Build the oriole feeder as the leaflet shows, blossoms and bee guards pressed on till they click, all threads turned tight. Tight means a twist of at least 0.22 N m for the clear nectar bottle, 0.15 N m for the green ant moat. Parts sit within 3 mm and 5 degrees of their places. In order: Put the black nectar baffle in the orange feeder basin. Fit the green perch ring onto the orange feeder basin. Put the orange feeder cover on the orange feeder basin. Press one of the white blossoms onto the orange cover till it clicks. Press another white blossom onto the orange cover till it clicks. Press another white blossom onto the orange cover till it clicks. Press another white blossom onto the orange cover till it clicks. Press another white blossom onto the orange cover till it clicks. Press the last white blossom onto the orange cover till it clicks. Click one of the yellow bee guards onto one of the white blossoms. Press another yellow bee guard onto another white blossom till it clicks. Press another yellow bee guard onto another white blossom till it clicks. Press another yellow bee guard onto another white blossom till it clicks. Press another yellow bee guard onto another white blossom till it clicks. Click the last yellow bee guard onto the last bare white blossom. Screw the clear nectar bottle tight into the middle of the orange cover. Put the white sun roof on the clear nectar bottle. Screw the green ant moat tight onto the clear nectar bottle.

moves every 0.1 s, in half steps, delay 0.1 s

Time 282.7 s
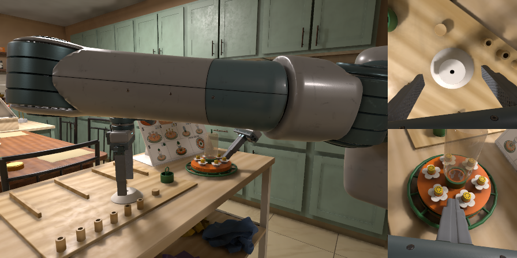C509 R533577490433570474464500593000e663521506 L448576418500600500508500400111e448499333

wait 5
L503498503
hold
hold
hold
L503498500
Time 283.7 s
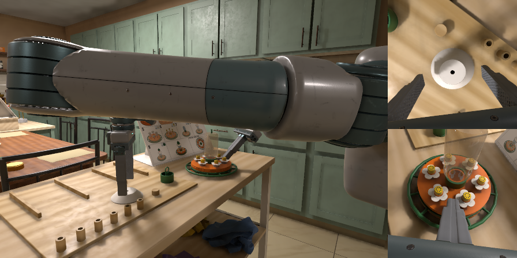C509 R533577490433570474464500593000e663521506 L448576418500600500508500400111e448499333

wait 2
L503508500
L503520500500498500497
L501536499
L501544499
L501540499
